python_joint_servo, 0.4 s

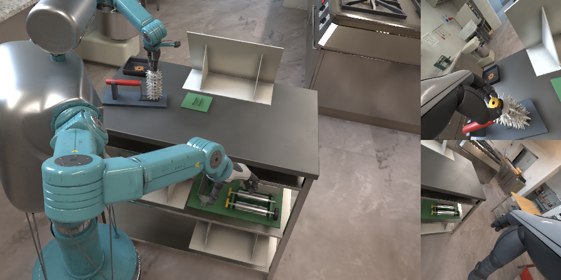R joints 39 120 -39 128 92 -38 27, 386 -442 197, 0 0 -100, 100 0 0, 96, tips 15 -12 123, 21 106 124, 4 106 125. L joints 132 39 -125 118 90 -101 150, 444 280 179, 0 0 -100, -17 -99 0, 18, tips 15 -30 124, 24 -64 125, 6 -63 124. Torso joints 291. Base. Camera 2 -919 904, 40 64 -66, 88 -46 9
right.servo_j([0.689, 2.099, -0.676, 2.230, 1.607, -0.657, 0.475])
right.gripper.move(0.096)
right.move_thumb(0.015, -0.012, 0.123)
right.move_index(0.021, 0.106, 0.124)
right.move_middle(0.004, 0.106, 0.125)
left.servo_j([2.304, 0.680, -2.174, 2.057, 1.566, -1.756, 2.609])
left.gripper.move(0.018)
left.move_thumb(0.015, -0.030, 0.124)
left.move_index(0.024, -0.064, 0.125)
left.move_middle(0.006, -0.063, 0.124)
torso.move(0.291)
base.move(0.000, 0.000, 0.000)

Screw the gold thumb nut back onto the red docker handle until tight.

right.servo_j([0.690, 2.102, -0.672, 2.230, 1.612, -0.660, 0.472])
left.servo_j([2.378, 1.030, -2.185, 2.351, 1.147, -1.443, 1.801])
left.gripper.move(0.003)
left.move_thumb(0.016, -0.041, 0.121)
left.move_index(0.023, -0.058, 0.123)
left.move_middle(0.006, -0.059, 0.123)
torso.move(0.290)
